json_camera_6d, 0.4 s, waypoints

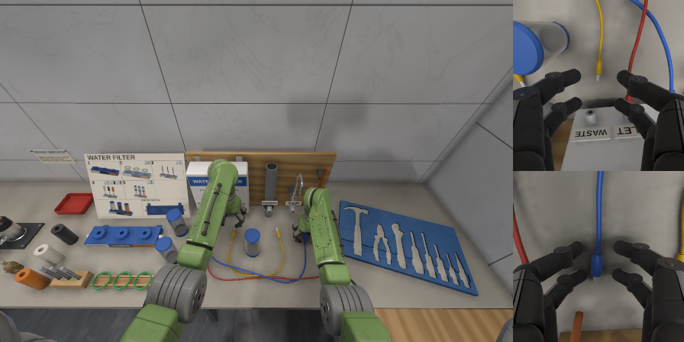R 204 274 863, 1 71 70, -100 -4 5, 31, tips 18 -23 146, 18 24 146, -18 24 146, -18 -22 146. L -98 186 787, 0 71 71, -99 -10 10, 39, tips 19 27 146, 18 -27 147, -18 -28 146, -18 28 147. Base. Camera 831, 0 -71 -71
{"right": {"position": [0.204, 0.274, 0.863], "rotation": [-0.068, 0.703, -0.707, -0.998, -0.044, 0.052], "gripper": 0.031, "thumb": [0.018, -0.023, 0.146], "index": [0.018, 0.024, 0.146], "middle": [-0.018, 0.024, 0.146], "ring": [-0.018, -0.022, 0.146]}, "left": {"position": [-0.098, 0.186, 0.787], "rotation": [-0.143, 0.701, -0.698, -0.990, -0.098, 0.104], "gripper": 0.039, "thumb": [0.019, 0.027, 0.146], "index": [0.018, -0.027, 0.147], "middle": [-0.018, -0.028, 0.146], "ring": [-0.018, 0.028, 0.147]}, "base": [0.000, 0.000, 0.000]}

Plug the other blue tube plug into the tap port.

{"right": {"position": [0.206, 0.287, 0.873], "rotation": [-0.140, 0.697, -0.704, -0.990, -0.099, 0.099], "gripper": 0.019, "thumb": [0.018, -0.015, 0.146], "index": [0.018, 0.018, 0.146], "middle": [-0.018, 0.018, 0.146], "ring": [-0.018, -0.015, 0.146]}, "left": {"position": [-0.098, 0.186, 0.786], "rotation": [-0.143, 0.701, -0.699, -0.990, -0.098, 0.104], "gripper": 0.038, "thumb": [0.019, 0.027, 0.146], "index": [0.018, -0.027, 0.147], "middle": [-0.018, -0.028, 0.146], "ring": [-0.018, 0.028, 0.147]}, "base": [0.000, 0.000, 0.000]}
